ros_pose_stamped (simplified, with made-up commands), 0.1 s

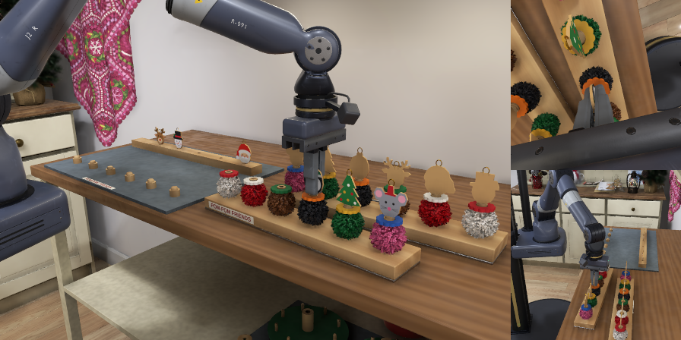R 287 -534 97, 0 1 -100, -94 33 0, 2. Base. Camera -411 -767 348, 86 42 -29, 43 -90 -3
pose: {position: {x: 0.2873, y: -0.5336, z: 0.0966}, orientation: {x: -0.577, y: 0.816, z: 0.003, w: 0.003}}
gripper: {position: 0.0022}
base: {forward: 0.0000, left: 0.0000, turn_left: 0.000}

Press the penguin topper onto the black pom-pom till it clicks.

pose: {position: {x: 0.2867, y: -0.5334, z: 0.0949}, orientation: {x: -0.578, y: 0.816, z: 0.003, w: 0.003}}
gripper: {position: 0.0002}
base: {forward: 0.0000, left: 0.0001, turn_left: 0.000}
